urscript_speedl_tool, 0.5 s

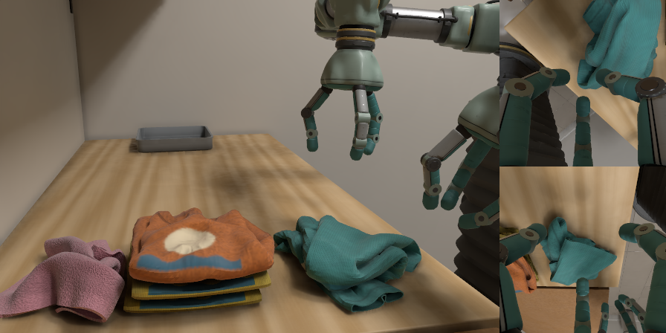R 151 149 724, -7 99 -10, 91 2 -41, 89, tips 0 -52 147, 46 26 146, -46 26 147. L 247 186 544, -37 92 14, -93 -35 -14, 34, tips 0 25 146, 21 -13 147, -22 -12 147. Base. Camera 289, 0 24 97, 100 0 0

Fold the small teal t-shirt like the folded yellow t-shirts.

speedl(in_tool([0.000, 0.000, 0.000, 0.00, 0.00, 0.00]), a=5) # right
rq_move(94) # right
set_thumb([0.000, 0.000, 0.000]) # right
set_index([0.000, 0.000, 0.000]) # right
set_middle([0.000, 0.000, 0.000]) # right
speedl(in_tool([-0.008, -0.007, 0.004, -0.01, -0.04, 0.15]), a=5) # left
rq_move(193) # left
set_thumb([0.000, 0.000, 0.000]) # left
set_index([0.000, 0.000, 0.000]) # left
set_middle([0.000, 0.000, 0.000]) # left
set_base([0.000, 0.000, 0.000])
